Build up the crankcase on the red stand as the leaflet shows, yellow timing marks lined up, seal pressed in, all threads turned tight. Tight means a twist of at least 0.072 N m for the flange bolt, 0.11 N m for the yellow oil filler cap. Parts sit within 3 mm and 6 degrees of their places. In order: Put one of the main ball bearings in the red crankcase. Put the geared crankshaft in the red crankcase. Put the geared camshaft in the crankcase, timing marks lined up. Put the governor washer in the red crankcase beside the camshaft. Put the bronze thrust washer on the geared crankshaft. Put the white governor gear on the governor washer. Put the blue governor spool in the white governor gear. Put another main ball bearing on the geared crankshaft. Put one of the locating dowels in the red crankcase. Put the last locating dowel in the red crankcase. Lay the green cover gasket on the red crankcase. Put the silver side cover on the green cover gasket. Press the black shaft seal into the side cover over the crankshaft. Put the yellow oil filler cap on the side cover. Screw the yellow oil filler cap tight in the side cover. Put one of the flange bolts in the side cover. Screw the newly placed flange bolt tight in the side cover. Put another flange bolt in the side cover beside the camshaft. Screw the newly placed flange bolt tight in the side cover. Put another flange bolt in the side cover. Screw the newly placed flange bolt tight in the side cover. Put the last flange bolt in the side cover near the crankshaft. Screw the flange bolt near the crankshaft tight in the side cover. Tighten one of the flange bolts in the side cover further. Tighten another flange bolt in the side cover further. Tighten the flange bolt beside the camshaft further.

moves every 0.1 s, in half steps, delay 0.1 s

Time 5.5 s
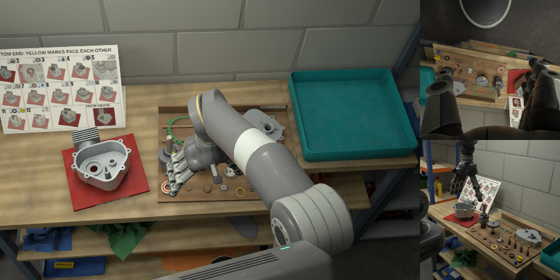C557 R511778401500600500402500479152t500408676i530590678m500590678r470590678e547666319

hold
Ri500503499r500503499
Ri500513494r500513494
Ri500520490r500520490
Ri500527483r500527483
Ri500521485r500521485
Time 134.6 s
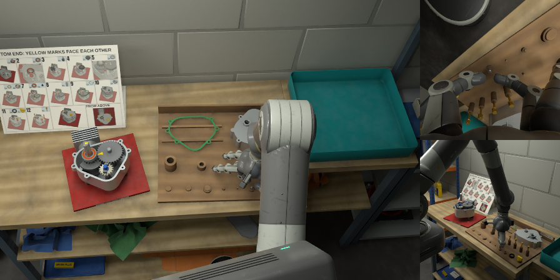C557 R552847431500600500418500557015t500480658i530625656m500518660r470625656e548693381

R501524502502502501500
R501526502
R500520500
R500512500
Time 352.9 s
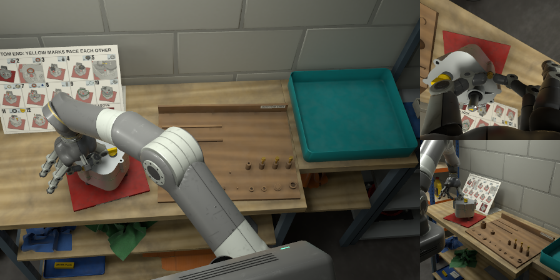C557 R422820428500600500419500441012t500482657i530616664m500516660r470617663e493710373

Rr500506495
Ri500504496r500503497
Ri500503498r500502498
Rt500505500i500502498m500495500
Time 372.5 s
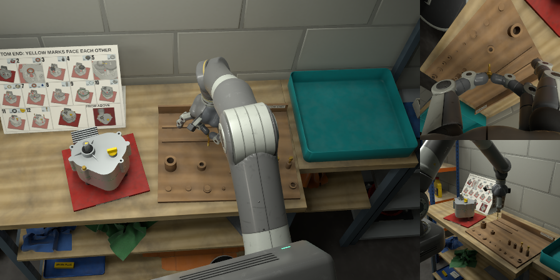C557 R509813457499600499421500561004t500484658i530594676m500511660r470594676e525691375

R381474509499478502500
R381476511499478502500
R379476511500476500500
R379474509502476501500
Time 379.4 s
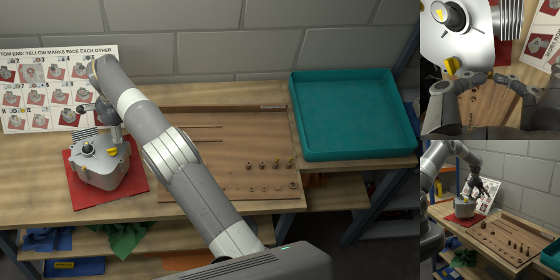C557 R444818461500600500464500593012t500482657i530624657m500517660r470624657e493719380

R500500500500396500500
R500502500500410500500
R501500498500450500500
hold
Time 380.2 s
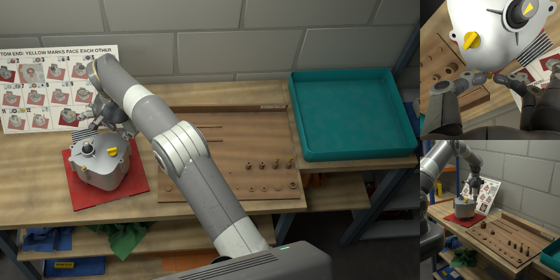C557 R444819461500600499416500554010t500482658i530624657m500516660r470624657e496719383

R502500501500506500500m500494500
R500500500500508500500t500504500m500498500
R500500500500522500500t500501499i500499501m500497498r500499501
R500502500500558500500t500502497i500495504m500494496r500495505
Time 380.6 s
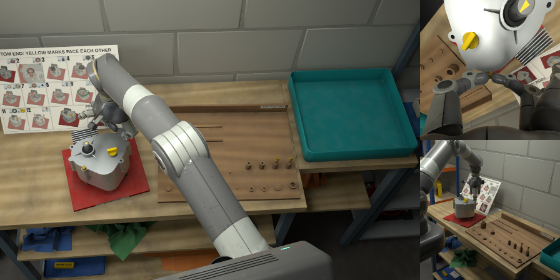C557 R444818461500600500421500562004t500486659i530624657m500513661r470624657e496719382

R500502500500590500500i500494505r500493506
R500502500500602500500t500503498i500493506r500493506
R502502499500604500500t500504498i500493505m500494497r500494505
R502502499498604499500i500492506m500493497r500493505
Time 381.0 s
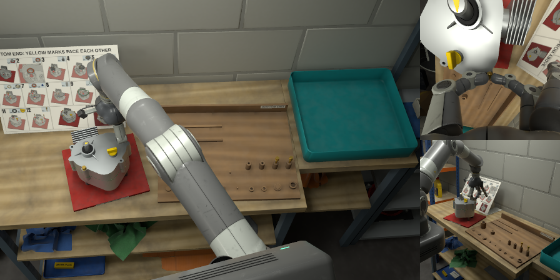C557 R444819461500600500484500599004t500485658i530616663m500512660r470617664e492719380

R502502499499604498500t500505498i500492505m500492497r500495504e474510482
R502502499501604498500t500505497i500492505m500491496r500495503
R502502499501604498500i500492505m500490496r500495503
R503502497500604500500i500492505r500495503
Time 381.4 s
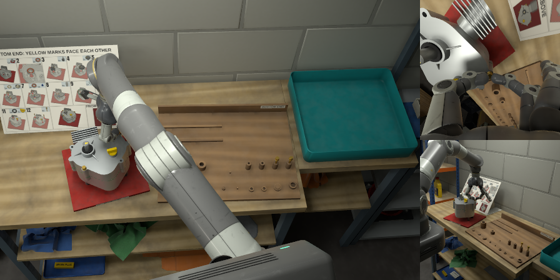C557 R444818461500600499561501580004t500485658i530607670m500512660r470609669e487722377

R501502496500604500500i500492504r500493504
R501502496500604500500t500506497i500492504r500493504
R501502496501604498500i500493503r500494504
R501504496499604498500r500495503
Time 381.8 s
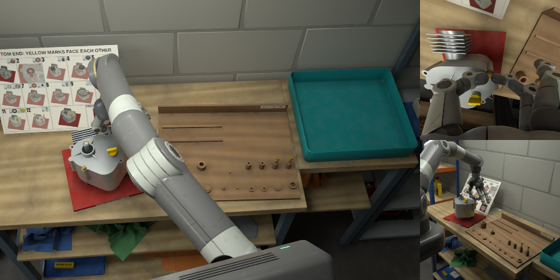C557 R445818461500600500599500511003t500485658i530597675m500512661r470602673e483724374

R499504496500604500500
R499504496500604500500i500499501m500491495r500499500
R499504496500604500500
R499504498499584498500r500499500e480524488
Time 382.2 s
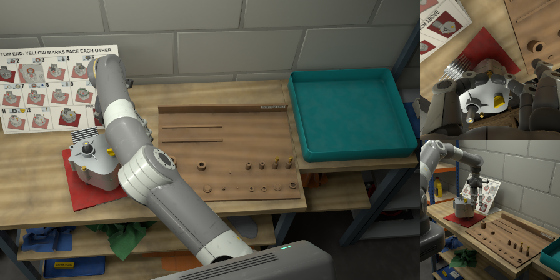C557 R445818461499600500576500436003t500485658i530595676m500512660r470599675e479727371

R499504498498542499500r500497501
hold
Rr500497501
hold
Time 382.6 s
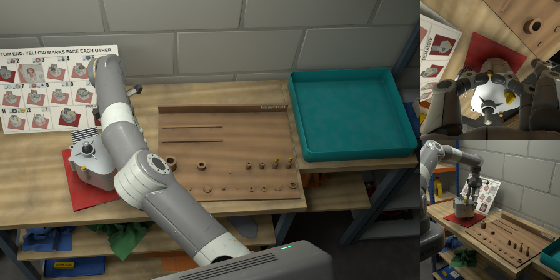C557 R445818461499600499563500422003t500485658i530595676m500512660r470596676e477729370

R499502498501496498500t500503498m500495497
R499502498500490500500t500501500m500499500r500501500
R499500498500466500500t500499500m500501500r500502499
R499500498500428500500t500497500m500503500
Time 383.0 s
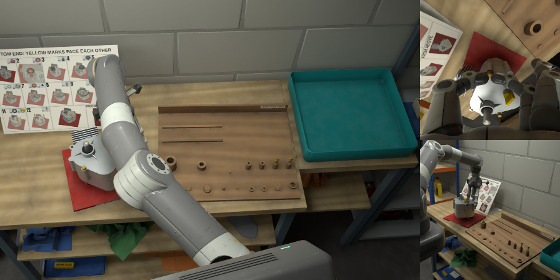C557 R444818460500600500571500430004t500485659i530595676m500512661r470596676e478728370

R501502498500400500500t500496500m500505500
R502500501500392500500
R501498502499392502500i500511494r500511495
R499498502499394502500i500517491r500516491
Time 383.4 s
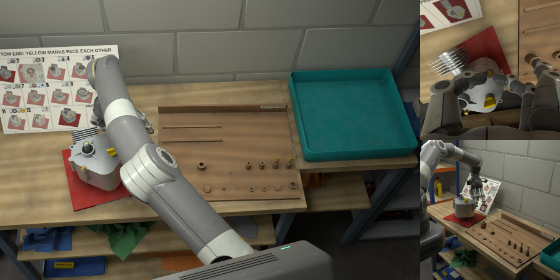C557 R444819460500600500600500502012t500481659i530597675m500517661r470600674e482724373

R500500500500394500500t500500499i500517490r500516490
R500500500500392500500i500516489r500514490
R500500500499392502500i500513490r500512491
R500500500499394502500i500510492r500509493
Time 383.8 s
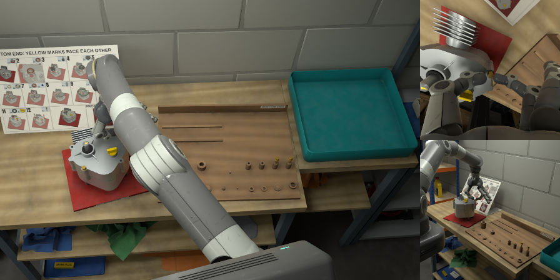C557 R444819460500600500565500576012t500481658i530619662m500517661r470619662e487721376

R502498501500394500500
R500498500500392500500i500503498r500502498
R500500500500394500500e515498512
R500500500500398500500r500501499
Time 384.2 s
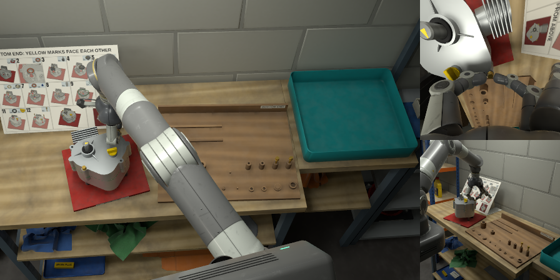C557 R444819461500600500488500599012t500481658i530625657m500517661r470622659e491720379

R498500499499398502500r500503497
R500500500499398502500
R502500501500398500500
R501500498500398500500
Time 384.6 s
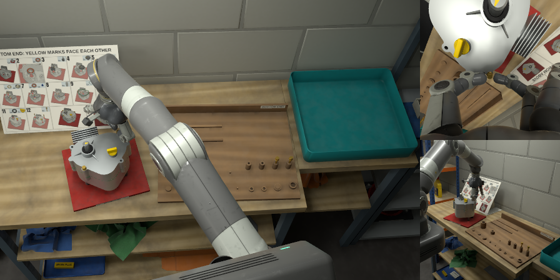C557 R444819461500600500421500561012t500481658i530624657m500517661r470622659e496719382

R500500500500398500500
R500500500500398500500
R500500500500406500500
R500500500500444500500
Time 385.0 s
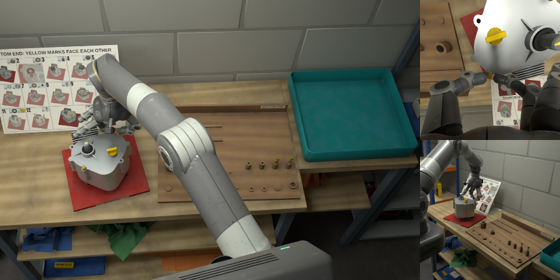C557 R444819461500600500401500488012t500481658i530624657m500517661r470622659e500719385

R501500498500482500500
hold
hold
Rt500504500m500495499r500503497
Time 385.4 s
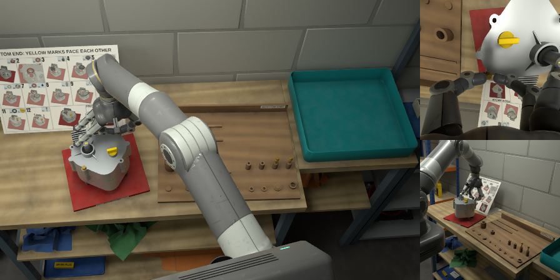C557 R444819460500600500402500480012t500481658i530624657m500517661r470622659e500718385

Rt500505500m500494499
hold
Rt500504500m500495500r500503497
Rt500500499m500499500
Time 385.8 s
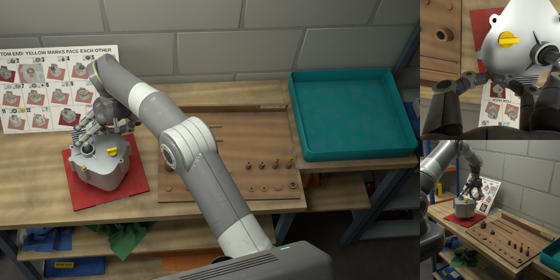C557 R444819460500600500402500480004t500485658i530624657m500512660r470621660e500718385

R500502500t500501498i500498501m500496497r500502499
Rt500502498i500496504r500499501
R500502500500504500500t500503499i500494505m500495498r500497502
R500500500500514500500t500504499i500492506r500495504
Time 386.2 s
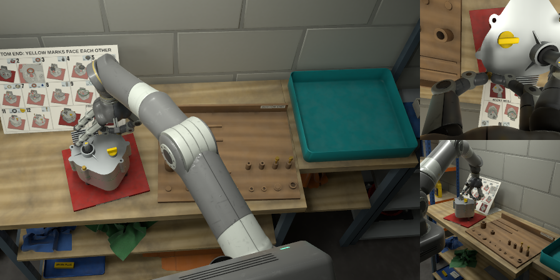C557 R444819460500600500402500482004t500484658i530621661m500512659r470620661e500719385

R500500500500548500500t500504498i500492506m500494497r500494505
R500502500500586500500t500505498i500492506m500493497r500492506
R502502501500602500500t500505497i500492505m500492496r500492505
R502502501500602500500i500492505m500491496r500495504
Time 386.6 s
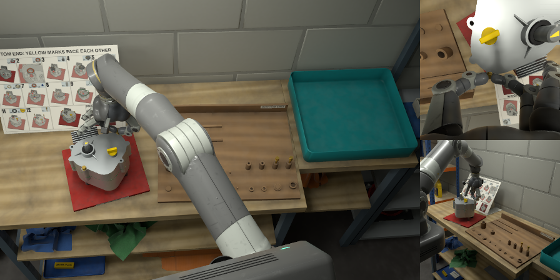C557 R444819460500600500407500537004t500485658i530610668m500512660r470611668e498718384

R502502501498602499500t500505497i500492505m500491495r500493504
R502502501498602499500i500492505r500492505e475508485
R502502499501604498500i500492504r500495503
R502502499501604498500i500495502r500495503
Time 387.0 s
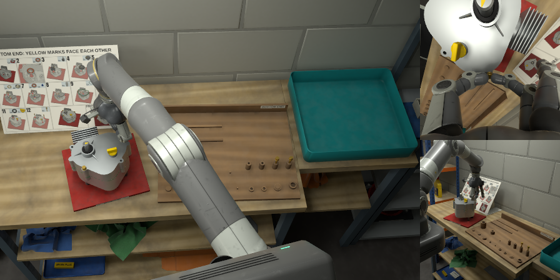C557 R444819461500600499461501592004t500485658i530600674m500512660r470604672e493720380

R502502499500602500500i500496501
R503502497500602500500i500497501
R503502497501604498500
R503502497501606498500
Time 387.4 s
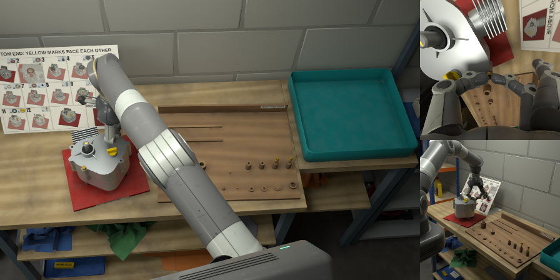C557 R444819461500600500539500592004t500485658i530596675m500512660r470601674e488721377

R504502495500608500500
R504502495500608500500
R502502494498608499500
R501502496498608499500
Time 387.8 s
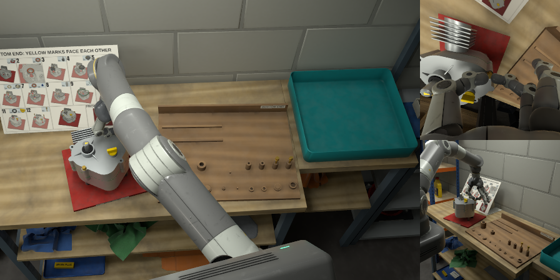C557 R444819461500600499594500533004t500485658i530595676m500512660r470601674e484723375

R501502496500608500500
R499502496501608498500
R499502496501608498500
R499502496500608500500
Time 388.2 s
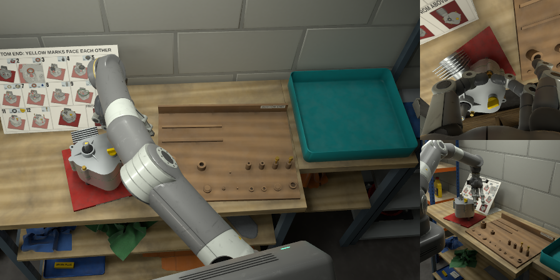C557 R445819461500600500588500452004t500485658i530595676m500512660r470601674e480726371

R499502496500582500500e478520488
R499502498498538499500
hold
hold
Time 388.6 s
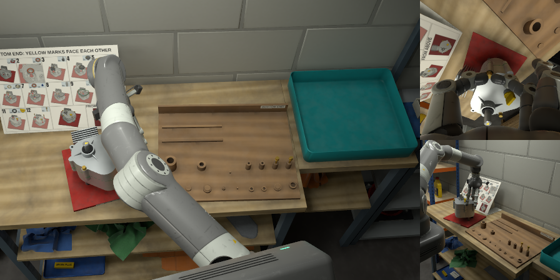C557 R445819461500600499563500422004t500485658i530595676m500512660r470601674e477729370

R499500498500492500500t500504498m500493497
R499500498500480500500t500501499m500498499
R499500498500444500500t500499500m500501500
R499500498500410500500t500498500m500503500
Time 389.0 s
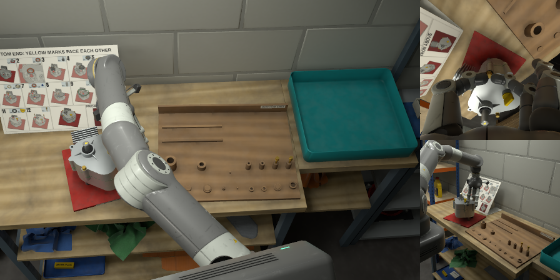C557 R445819460500600499578500437004t500484658i530595676m500512660r470601674e478728370

R500500500499394502500t500496500m500504500
R501498502499392502500t500497500
R501498502500392500500i500510495m500502500r500508495
R500500500500392500500i500519489r500514491
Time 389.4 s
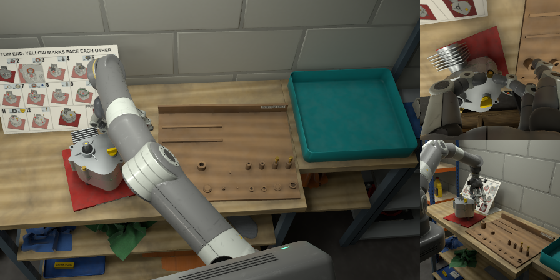C557 R444819460500600499599500515011t500481658i530598675m500515660r470602673e483724374

R500500500499392502500i500520488m500501500r500515490
R500498500499392502500i500517488r500514490
R502498501500394500500i500511492r500511491
R500500500500394500500i500507494r500507494
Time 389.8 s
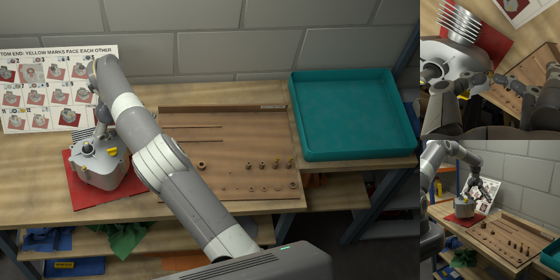C557 R444819461500600500556500583012t500481658i530621660m500516660r470621660e488721377

R498500499499392502500r500503497
R500500500499394502500i500502498r500505496
R502500501500396500500
R500500500500398500500r500503497
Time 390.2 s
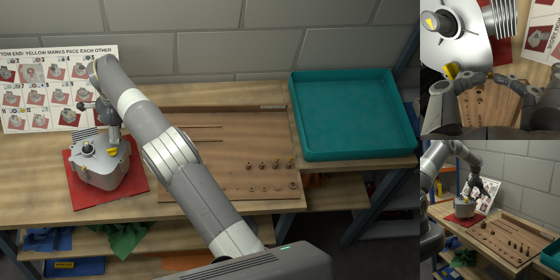C557 R444819460500600500476500597012t500481658i530624657m500516660r470624658e493719380

R498498499500398500500e514498510
R500498500500398500500
R501500498499398502500
R500502500499400502500
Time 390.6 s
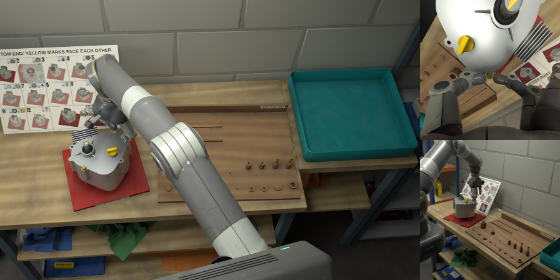C557 R444819460500600500414500551012t500481658i530625657m500516660r470625657e497719383

R500500500500400500500
R501500498500398500500
R501500498500426500500
R502500501500468500500
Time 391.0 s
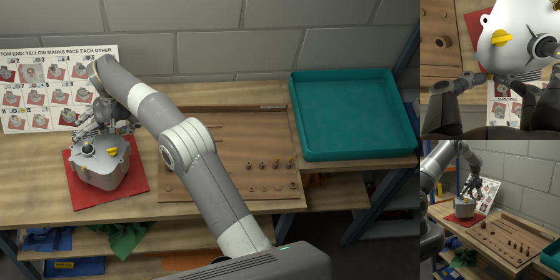C557 R444819460500600500401500483012t500481658i530625657m500516660r470625657e500718385

hold
hold
R500500500500510500500
R500500500500546500500
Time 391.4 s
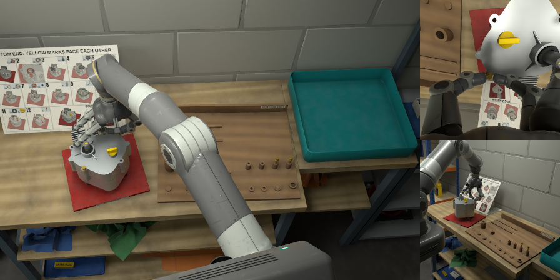C557 R444819460500600499402500482012t500481658i530625657m500516660r470625657e500719385

R501502502501584498500
R500502500500600500500
R500500500500596500500
R502498501500558500500
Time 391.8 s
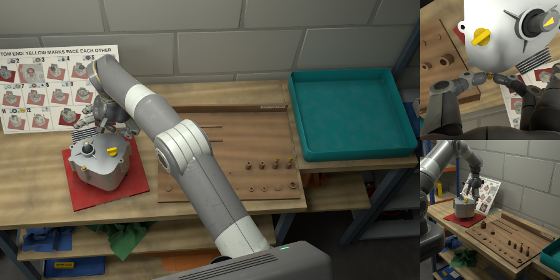C557 R444819461500600500413500550012t500481658i530625657m500516660r470625657e497719383

R500500500500518500500
hold
hold
Rt500504500m500496500
Rt500505500m500495500
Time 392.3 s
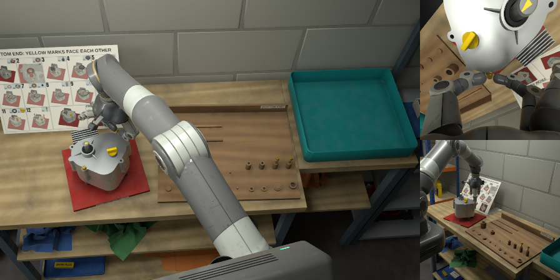C557 R444819461500600500417500557011t500481658i530625657m500516660r470625657e496719383

Rt500505500m500495500
Rt500504500m500499500
Rt500500499m500498498r500499501
R500500500t500501498i500495504m500495497r500495504
Ri500494505r500493506
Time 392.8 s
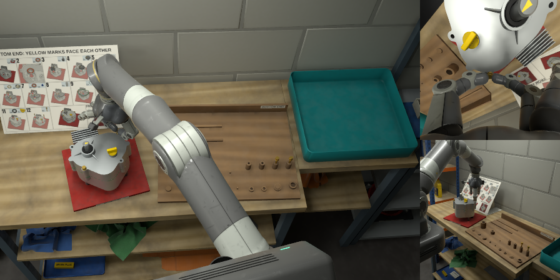C557 R444819461500600500417500556005t500485658i530624658m500513660r470623658e496719383

R500500500500504500500t500502499i500493505m500495498r500492506
R502500499500514500500i500494505m500494498r500492506
R502500499500550500500t500504498i500494505r500492506
R502500501500586500500i500493505m500493497r500492505
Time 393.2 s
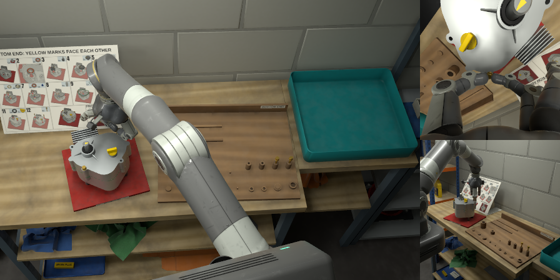C557 R444819461500600500429500570004t500485657i530616664m500512660r470613666e496719382

R502502501500602500500i500492505m500492496r500492505e475506485
R502502499500606500500t500504498i500492505r500492505
R502502499500606500500i500492505m500491496r500492505
R502502499498606499500i500492505r500492505
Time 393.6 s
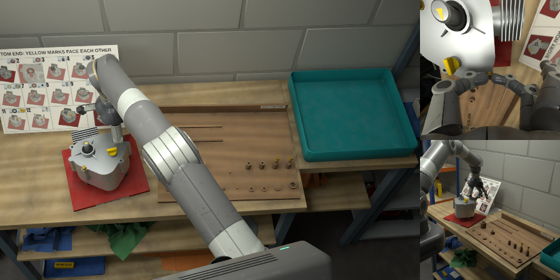C557 R444819461500600500501500600004t500485658i530606670m500512660r470603672e491720379

R502502499498606499500i500492504r500493504
R503502497501604498500i500492504
R503502497501604498500
R501502496500606500500
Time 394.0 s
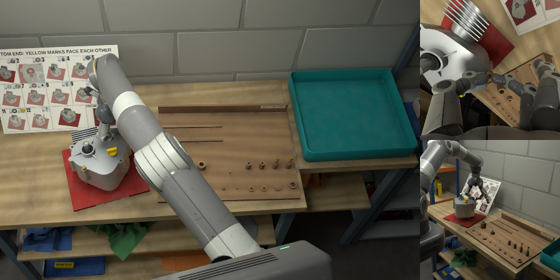C557 R444819461500600499573500569004t500485658i530597675m500512660r470597676e487722376

R501502496500604500500
R501504496500604500500
R499504496500606500500
R499504496499604498500
